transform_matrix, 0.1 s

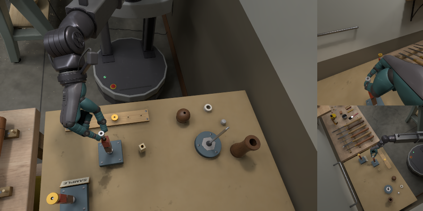R 859 -210 1114, 50 55 -67, 74 -67 0, 0, tips 15 36 121, 16 61 122, 7 33 70, -8 28 65, -17 31 56. Base. Camera 1041 -157 1616, -41 20 -89, 22 97 11
matrix: 0.449 0.740 0.501 0.859 0.497 -0.673 0.548 -0.210 0.743 0.002 -0.670 1.114; gripper: 0.000; thumb: 0.015 0.036 0.121; index: 0.016 0.061 0.122; middle: 0.007 0.033 0.070; ring: -0.008 0.028 0.065; little: -0.017 0.031 0.056
base: 0.000 0.000 0.000

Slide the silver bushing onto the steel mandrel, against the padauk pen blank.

matrix: 0.449 0.740 0.501 0.858 0.497 -0.673 0.548 -0.209 0.743 0.003 -0.670 1.110; thumb: 0.016 0.044 0.119; index: 0.017 0.054 0.120; middle: 0.007 0.033 0.069; ring: -0.008 0.028 0.063; little: -0.016 0.031 0.058
